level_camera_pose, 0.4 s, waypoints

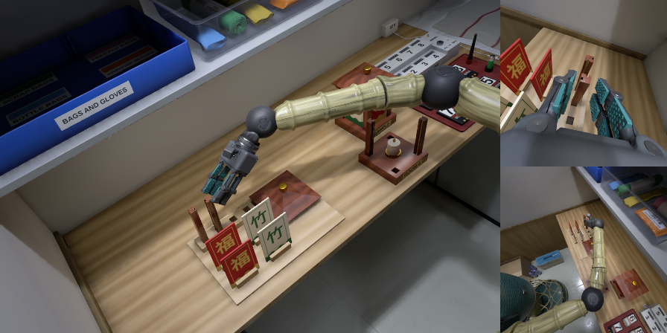R -234 828 726, -65 58 -49, -61 0 79, 36. Camera 1901, -12 71 70, 99 17 0
R442707432435558451439500579036

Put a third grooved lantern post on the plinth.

R435714427
